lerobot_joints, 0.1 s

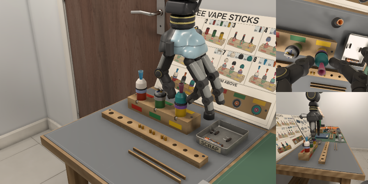R joints -21 35 -11 108 10 37 79, 678 131 102, 1 -1 -100, 26 -97 1, 32, tips 0 -29 176, 30 95 176, 0 26 178, -30 95 176. Torso joints 499. Camera 145 -393 448, 54 73 -42, 79 -61 -3
{"j1.pos": -20.9, "j2.pos": 35.2, "j3.pos": -11.1, "j4.pos": 108.5, "j5.pos": 9.8, "j6.pos": 37.0, "j7.pos": 78.8, "grip.pos": 21, "thumb_x.pos": 0.0, "thumb_y.pos": -29.1, "thumb_z.pos": 176.3, "index_x.pos": 30.3, "index_y.pos": 95.0, "index_z.pos": 176.4, "middle_x.pos": 0.0, "middle_y.pos": 26.0, "middle_z.pos": 178.3, "ring_x.pos": -30.3, "ring_y.pos": 94.9, "ring_z.pos": 176.0, "t1.pos": 498.6}

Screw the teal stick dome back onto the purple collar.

{"j1.pos": -15.7, "j2.pos": 34.7, "j3.pos": -4.6, "j4.pos": 108.7, "j5.pos": 3.8, "j6.pos": 36.3, "j7.pos": 58.4, "grip.pos": 28, "thumb_x.pos": 0.0, "thumb_y.pos": -34.2, "thumb_z.pos": 176.3, "index_x.pos": 30.3, "index_y.pos": 112.0, "index_z.pos": 167.4, "middle_x.pos": 0.0, "middle_y.pos": 31.4, "middle_z.pos": 178.2, "ring_x.pos": -30.3, "ring_y.pos": 114.9, "ring_z.pos": 164.9, "t1.pos": 498.6}
